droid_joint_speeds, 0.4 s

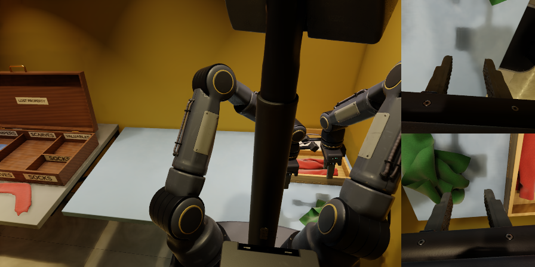R joints 2 30 -2 108 -36 47 -68, 440 -269 946, 0 -10 -99, 100 0 0, 41. L joints -36 52 12 96 -31 52 -12, 371 -102 947, 0 0 -100, -99 -17 0, 41. Torso joints 565. Base. Camera -342 36 1634, 81 18 -56, 17 -98 -7

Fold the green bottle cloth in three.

[0.00, -0.01, 0.00, 0.01, 0.00, 0.00, 0.01, 0.62, -0.05, 0.04, -0.02, -0.01, 0.01, -0.03, 0.10, 0.63, 0.000, 0.000, 0.000, 0.000]
